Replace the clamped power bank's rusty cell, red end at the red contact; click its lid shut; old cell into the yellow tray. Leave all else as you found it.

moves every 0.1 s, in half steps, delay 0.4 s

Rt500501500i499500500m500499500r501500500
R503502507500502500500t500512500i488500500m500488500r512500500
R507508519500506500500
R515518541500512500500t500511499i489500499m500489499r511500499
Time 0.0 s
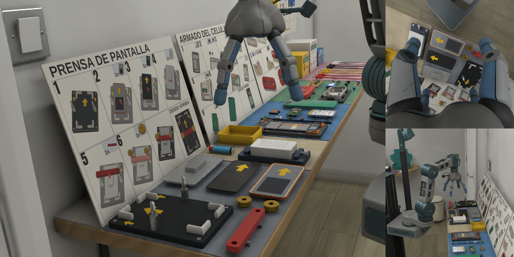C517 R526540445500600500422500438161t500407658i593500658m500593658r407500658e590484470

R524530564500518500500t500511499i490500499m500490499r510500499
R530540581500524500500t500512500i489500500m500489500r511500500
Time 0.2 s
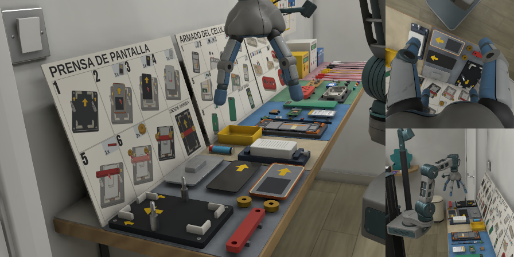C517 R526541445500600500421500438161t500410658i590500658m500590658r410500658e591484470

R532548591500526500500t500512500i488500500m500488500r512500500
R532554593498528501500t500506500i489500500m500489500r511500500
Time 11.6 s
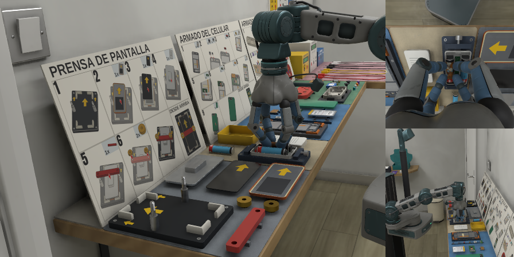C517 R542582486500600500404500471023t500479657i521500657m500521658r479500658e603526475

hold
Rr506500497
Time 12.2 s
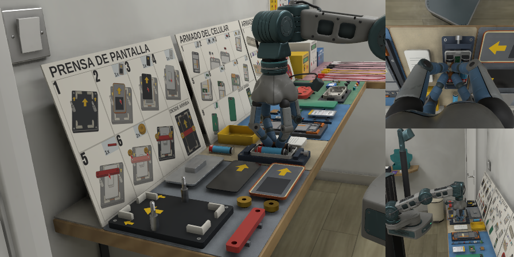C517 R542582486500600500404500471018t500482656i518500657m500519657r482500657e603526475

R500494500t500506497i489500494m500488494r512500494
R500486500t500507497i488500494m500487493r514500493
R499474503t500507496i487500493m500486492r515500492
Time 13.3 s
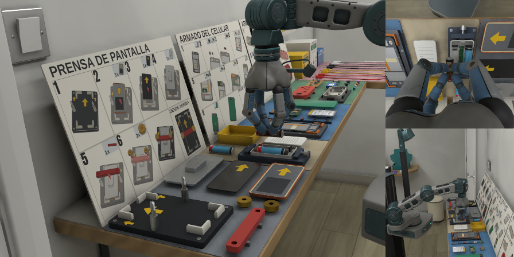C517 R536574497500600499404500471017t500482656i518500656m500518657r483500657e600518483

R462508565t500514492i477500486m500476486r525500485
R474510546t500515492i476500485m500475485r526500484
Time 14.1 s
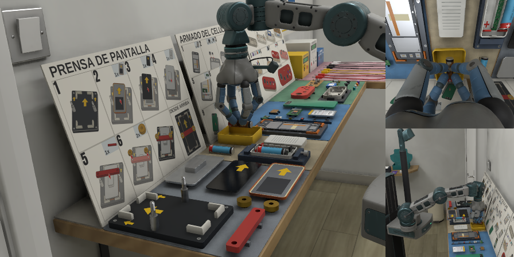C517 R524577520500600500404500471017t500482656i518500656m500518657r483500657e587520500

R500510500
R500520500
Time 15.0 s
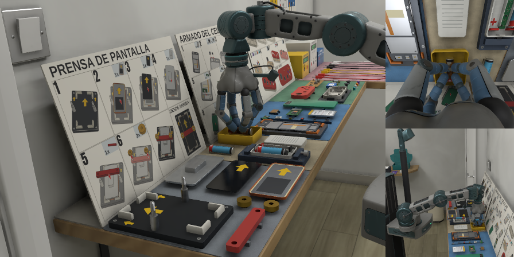C517 R524583520500600500404500471017t500482656i518500656m500518657r483500657e587528500

hold
Ri473500483r528500482
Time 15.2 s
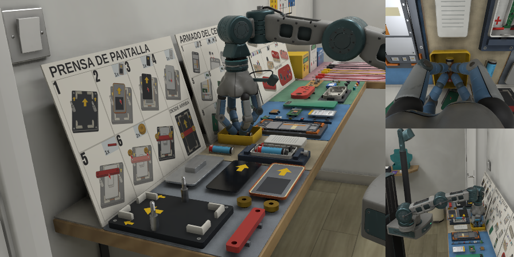C517 R524585520500600500404500471017t500482656i518500656m500518657r483500657e587529500

Rt500511494i480500488m500480488r521500488
Rt500500498i496500496m500495496r505500496
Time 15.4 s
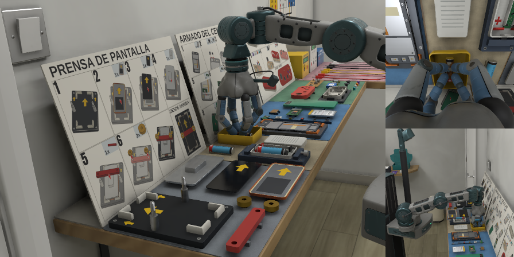C517 R524585520500600500404500471017t500482656i518500656m500518657r483500657e587529500

Rt500493501i507500500m500506500r493500500
Rt500491502i509500501m500508501r491500501
Rt500492503i510500503m500510502r490500502
Rt500497501i505500501m500505501r495500501
Ri501500500
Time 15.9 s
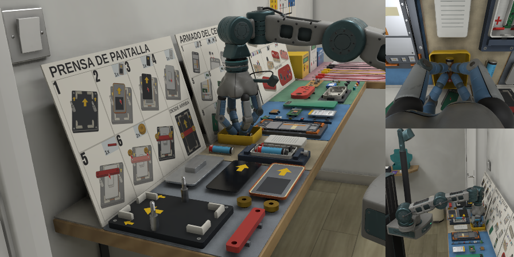C517 R524585520500600500404500471022t500479656i520500655m500520656r480500656e587529500

Ri499500500
Rm500499500r501500500
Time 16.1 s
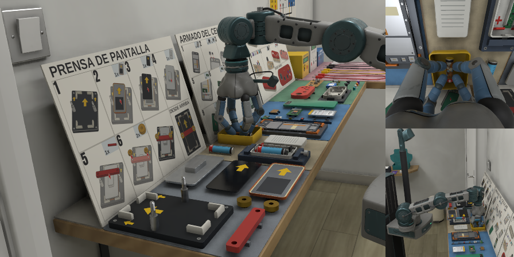C517 R524585520500600500404500471033t500474658i526500657m500526657r474500657e587529500

hold
R500498500t500497500i504500500m500503500r497500500
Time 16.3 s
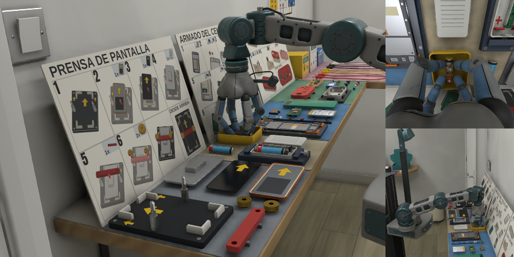C517 R524585520500600500404500471034t500474657i526500657m500527657r473500657e587529500

R500486500i504500500
R499472498t500497500
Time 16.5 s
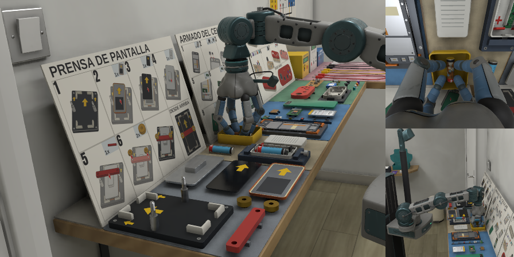C517 R524585520500600500404500471034t500474657i526500657m500526657r474500657e587529500

R493464488
R483466472500498500500
R468474448
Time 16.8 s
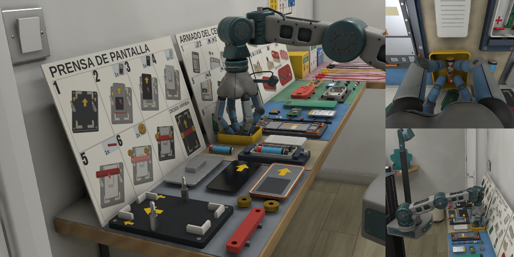C517 R524585520500600500404500471036t500472657i527500657m500527657r473500657e587528500

R453484426500496500500
R448498417
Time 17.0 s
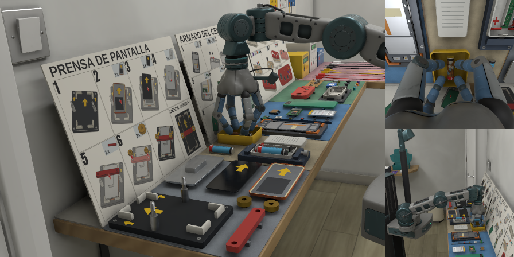C517 R524581519500600500404500471040t500471657i529500657m500529657r471500657e587524500

R454508423500498500500
R470514447500498500500
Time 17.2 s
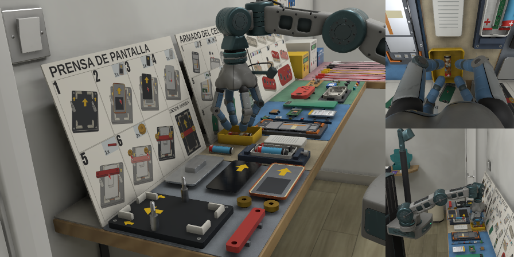C517 R522578516500600500404500470040t500470657i530500657m500529657r471500657e585521498

R483514472
R494510489
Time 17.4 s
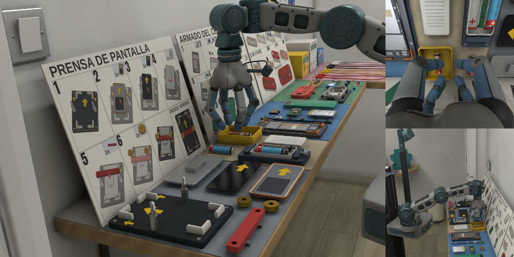C517 R515577505500600500405500469040t500470657i530500657m500529657r471500657e581520494

hold
R500500500
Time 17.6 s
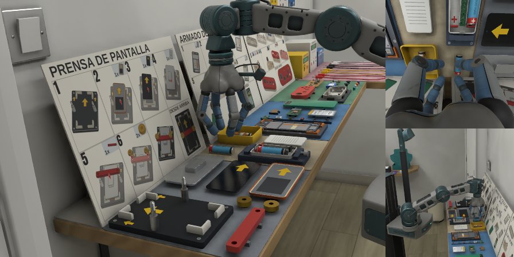C517 R511578500500600500405500469040t500470657i530500657m500529657r471500657e578522491

hold
hold
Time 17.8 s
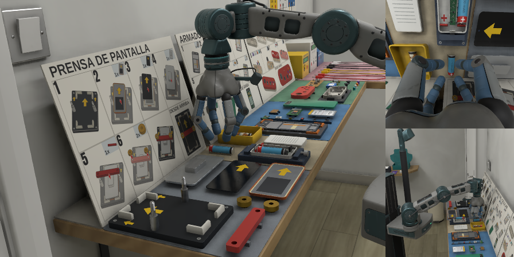C517 R510579498500600500405500468040t500470657i530500657m500529657r471500657e577523491

R500506500500502500500
R500514500
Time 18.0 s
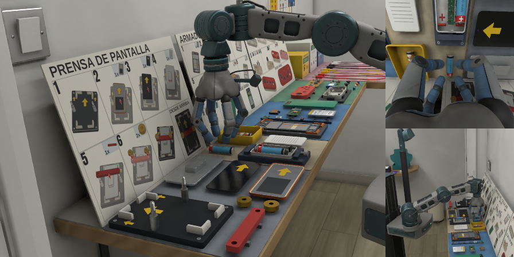C517 R510579498500600500405500468040t500470657i530500657m500529657r471500657e577523491

R500524500500504500500
R500528500
R500526500500502500500
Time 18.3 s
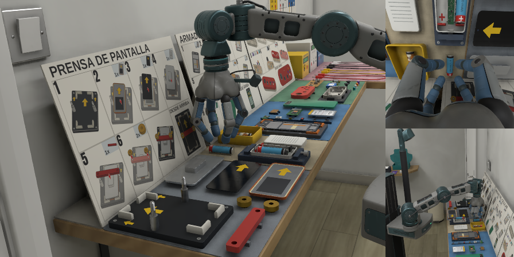C517 R510580498500600500405500469040t500470657i530500657m500529657r471500657e577524491

R498518501
hold
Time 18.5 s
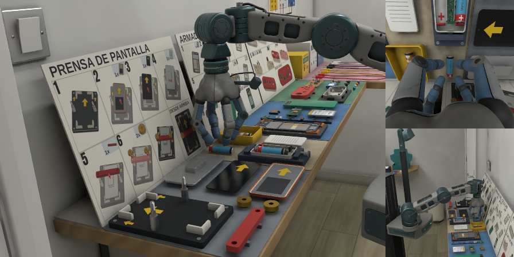C517 R510582498500600500405500470040t500470657i530500657m500529657r471500657e577526490

R500502500
hold
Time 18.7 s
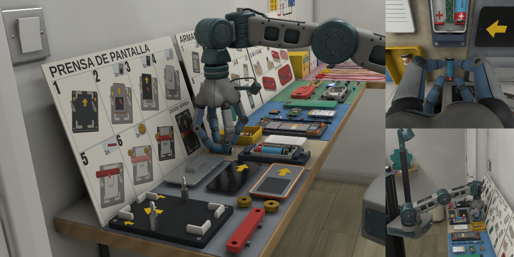C517 R510585498500600500404500471040t500470657i530500657m500529657r471500657e577529491

Rt500505500i495500500m500495500r505500500
hold
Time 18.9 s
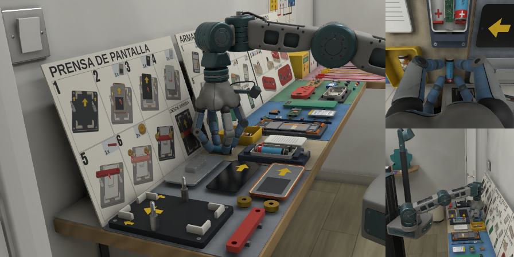C517 R510586498500600500404500471040t500470657i530500657m500529657r471500657e576530491

Rt500505500r505500500
Rt500505500i495500500m500495500r505500500
Rt500505500i495500500m500495500r505500500
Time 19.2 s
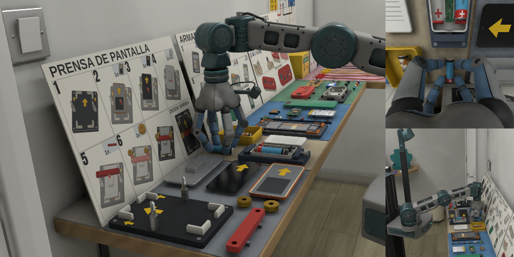C517 R510586498500600500404500471040t500470657i530500657m500529657r471500657e577530491

Rt500505500i495500500r505500500
Rt500505500i495500500m500495500r505500500
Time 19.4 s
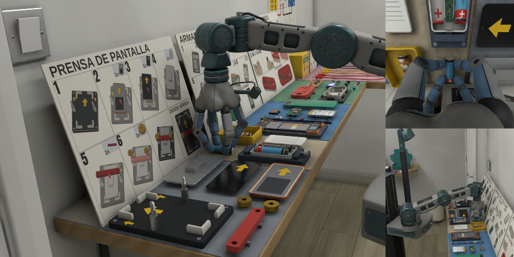C517 R510586498500600500404500471031t500475657i525500657m500525657r475500657e577530491

Rt500501500i499500500m500499500r501500500
Rt500505497i492500496m500492496r508500496
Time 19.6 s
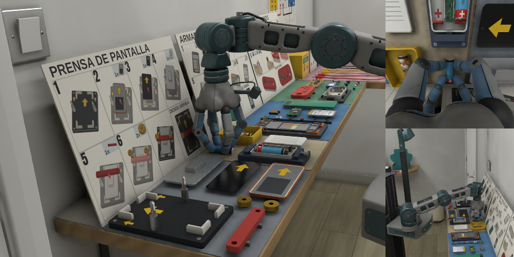C517 R510586498500600500404500471027t500477657i524500657m500523657r477500657e577530491

R500502500
Rt500506497i491500496m500491496r509500496
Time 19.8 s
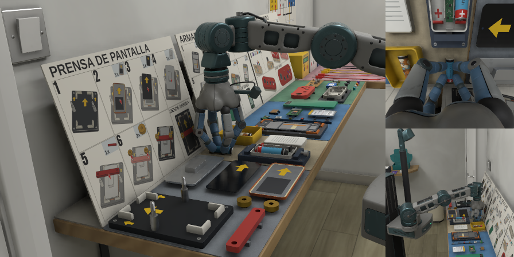C517 R510586498500600500404500471021t500481658i521500658m500521658r480500658e577530491

hold
Rt500506498i491500497m500491497r509500497
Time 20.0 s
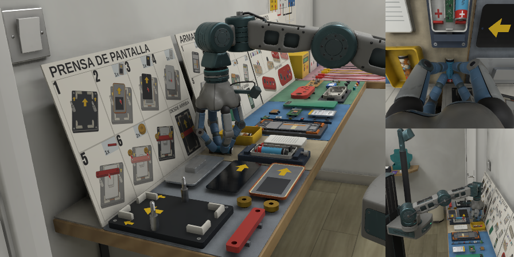C517 R510586498500600500404500471020t500481657i520500657m500520657r481500657e577530491

Rt500507498i490500496m500490496r510500496
Rt500508497i489500495m500489495r511500495
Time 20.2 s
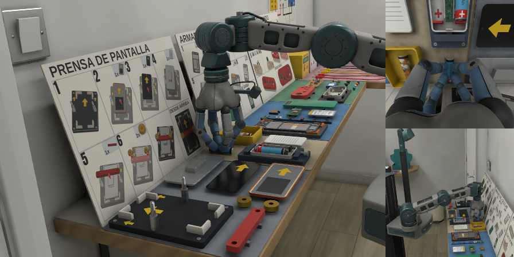C517 R510586498500600500404500471017t500482657i518500657m500518657r482500657e577530491

R500496500i488500494m500488494r513500494
R500484500t500509495i486500493m500486493r514500493
R504466499
R509454497t500511495i484500492m500484492r516500492
R530454489t500511495i483500491m500483491r517500491
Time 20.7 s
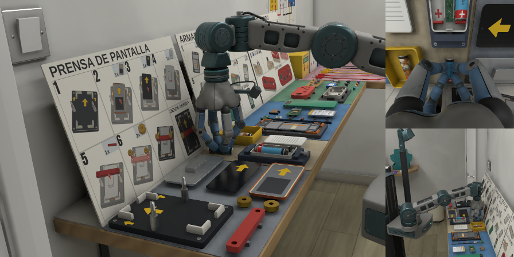C517 R510586498500600500404500471017t500482657i518500657m500518657r482500657e577529491

R563462479t500512494i482500490m500482490r518500490
R589472471t500513493i481500489m500481489r519500489
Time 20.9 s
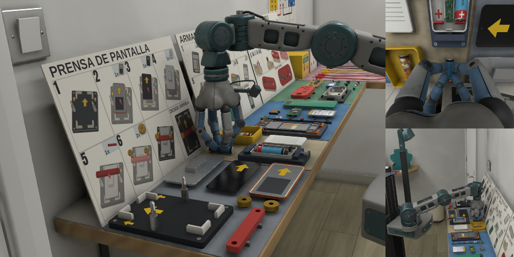C517 R510583498500600500404500471017t500482657i518500657m500518657r482500657e577526490

R603482466t500514493i480500489m500480489r521500489
R603496466i478500488m500479488r522500487
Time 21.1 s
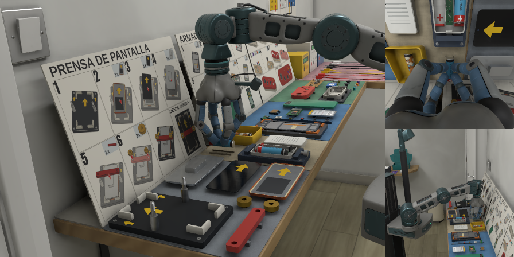C517 R511579497500600500404500471017t500482657i518500657m500518657r482500657e579522489

R594508467t500515492i477500487m500477487r523500487
R569516474t500516491i476500486m500476486r524500485
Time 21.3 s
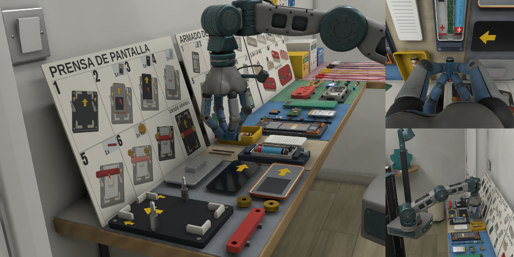C517 R522575493499600501404500471017t500483657i518500657m500518657r482500657e588519486

R536522487
R513520495t500517490i474500484m500474484r526500484
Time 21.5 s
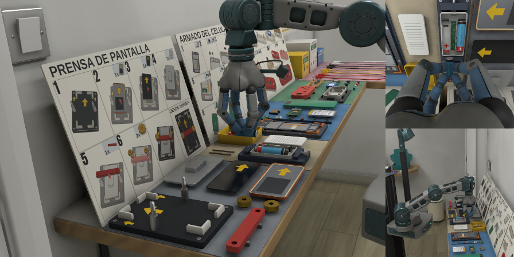C517 R532574490499600501404499471017t500483657i518500657m500518657r483500657e597518481

R504512499t500518490i473500484m500473484r527500483
Rt500519489i472500483m500472483r528500482
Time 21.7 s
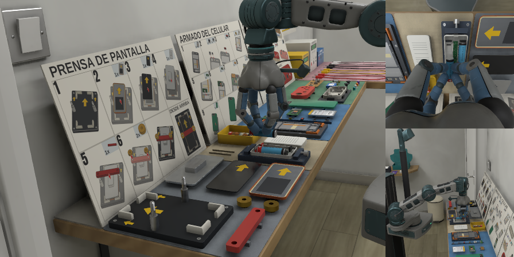C517 R540575487499600501404499471017t500483657i518500657m500518657r483500657e603520476

Ri471500482m500471482r529500481
hold
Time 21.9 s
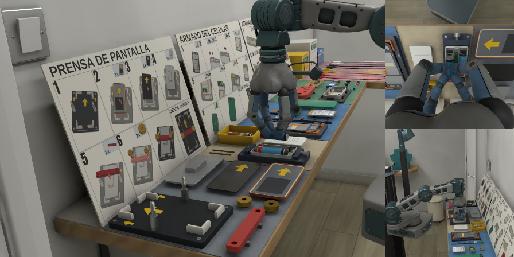C517 R542577486499600501404500471017t500483657i518500657m500518657r483500657e604521475

hold
R500506500
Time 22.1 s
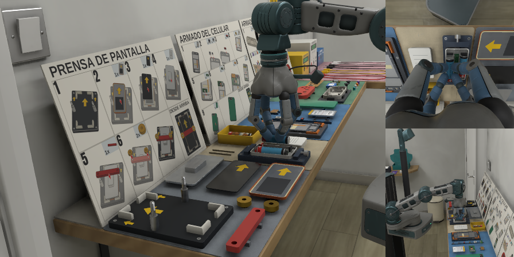C517 R542578486500600500404500471017t500483657i518500657m500518657r483500657e604522475

R500510500
R500514500
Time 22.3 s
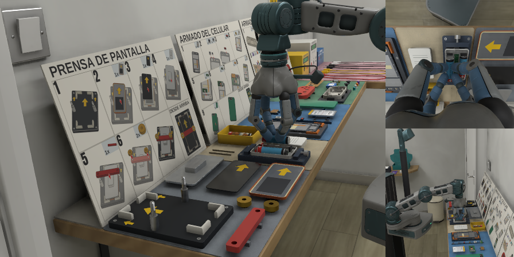C517 R542578486500600500404500471017t500483657i518500657m500518657r483500657e604521475

R500514500
R500514500
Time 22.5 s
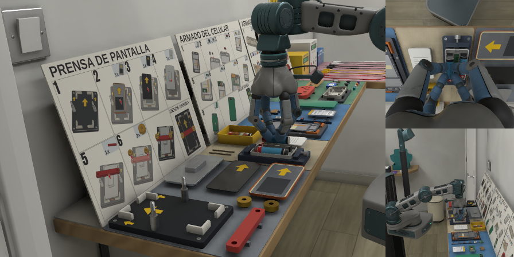C517 R542578486500600500404500471017t500483657i518500657m500518657r483500657e603522475

R500512500
R500508500
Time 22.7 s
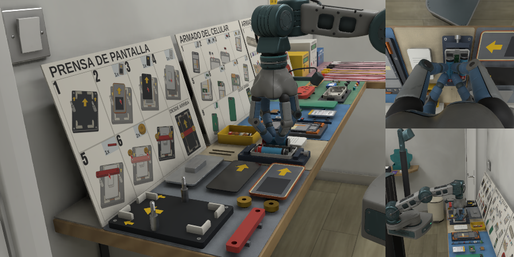C517 R542580486500600500404500471017t500483657i518500657m500518657r483500657e603523475

hold
hold
